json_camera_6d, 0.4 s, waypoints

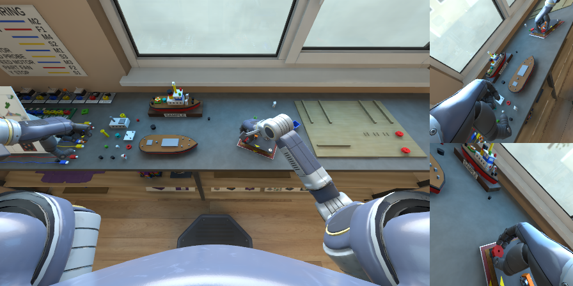R 146 -24 701, -1 54 84, -33 -79 51, 23, tips 14 28 124, 23 66 125, 7 66 125, -10 41 57, -21 40 52. L -420 11 467, 1 54 84, -48 74 -47, 21, tips 17 -22 107, 17 -72 108, 6 -43 74, -10 -40 66, -21 -39 60. Base. Head 0 57. Camera 632, 0 -54 -84
{"right": {"position": [0.146, -0.024, 0.701], "rotation": [-0.943, 0.277, -0.184, -0.333, -0.795, 0.507], "gripper": 0.023, "thumb": [0.014, 0.028, 0.124], "index": [0.023, 0.066, 0.125], "middle": [0.007, 0.066, 0.125], "ring": [-0.010, 0.041, 0.057], "little": [-0.021, 0.040, 0.052]}, "left": {"position": [-0.420, 0.011, 0.467], "rotation": [0.876, 0.404, -0.265, -0.483, 0.739, -0.470], "gripper": 0.021, "thumb": [0.017, -0.022, 0.107], "index": [0.017, -0.072, 0.108], "middle": [0.006, -0.043, 0.074], "ring": [-0.010, -0.040, 0.066], "little": [-0.021, -0.039, 0.060]}, "base": [0.000, 0.000, 0.000], "head": [0.000, 1.000]}

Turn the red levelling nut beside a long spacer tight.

{"right": {"position": [0.146, -0.024, 0.702], "rotation": [-0.844, -0.451, 0.290, 0.537, -0.709, 0.458], "gripper": 0.009, "thumb": [0.017, 0.038, 0.121], "index": [0.023, 0.061, 0.124], "middle": [0.006, 0.061, 0.124], "ring": [-0.011, 0.042, 0.056], "little": [-0.021, 0.040, 0.052]}, "left": {"position": [-0.420, 0.011, 0.467], "rotation": [0.876, 0.405, -0.262, -0.483, 0.738, -0.472], "gripper": 0.021, "thumb": [0.017, -0.022, 0.107], "index": [0.016, -0.071, 0.108], "middle": [0.006, -0.043, 0.075], "ring": [-0.010, -0.041, 0.067], "little": [-0.021, -0.039, 0.058]}, "base": [0.000, 0.000, 0.000], "head": [0.000, 1.000]}
